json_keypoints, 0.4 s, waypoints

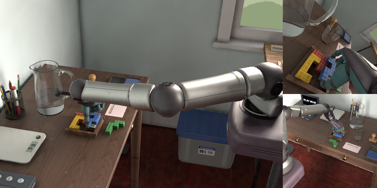R 679 -10 43, -3 -1 -100, 7 -100 1, 50, tips 15 3 124, 15 92 125, 6 45 62, -10 43 56, -22 42 51. Camera 191 1134 977, 20 -81 -55, -97 -26 3
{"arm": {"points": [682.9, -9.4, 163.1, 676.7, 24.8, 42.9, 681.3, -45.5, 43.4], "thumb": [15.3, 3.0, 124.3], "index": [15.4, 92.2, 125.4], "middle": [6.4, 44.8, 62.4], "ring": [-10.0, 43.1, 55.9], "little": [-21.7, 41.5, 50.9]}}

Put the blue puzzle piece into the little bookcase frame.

{"arm": {"points": [681.0, -9.9, 157.1, 675.2, 17.1, 37.0, 678.9, -38.6, 37.3], "thumb": [15.3, 16.6, 124.3], "index": [15.3, 77.3, 125.6], "middle": [6.4, 44.8, 62.3], "ring": [-10.1, 43.3, 55.7], "little": [-21.0, 40.6, 51.6]}}
